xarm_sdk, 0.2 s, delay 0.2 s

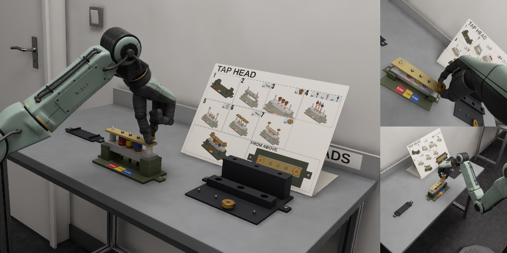R 592 -81 117, 0 1 -100, 99 11 0, 5, tips 8 40 149, 31 74 150, 8 54 84, -14 49 75. Camera -70 -858 453, 69 66 -29, 71 -71 6
arm.set_servo_cartesian([591.7, -80.9, 117.4, 179.9, -0.4, 96.6])
arm.set_gripper_position(35)
arm.move_thumb(7.6, 39.9, 148.6)
arm.move_index(31.2, 73.5, 150.4)
arm.move_middle(8.1, 53.8, 84.1)
arm.move_ring(-14.2, 49.3, 74.9)

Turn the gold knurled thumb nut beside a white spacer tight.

arm.set_servo_cartesian([591.5, -80.7, 117.4, 179.9, -0.4, 96.5])
arm.set_gripper_position(0)
arm.move_thumb(20.9, 46.4, 146.5)
arm.move_index(21.4, 68.0, 147.9)
arm.move_middle(8.1, 53.8, 83.4)
arm.move_ring(-14.2, 49.3, 75.0)
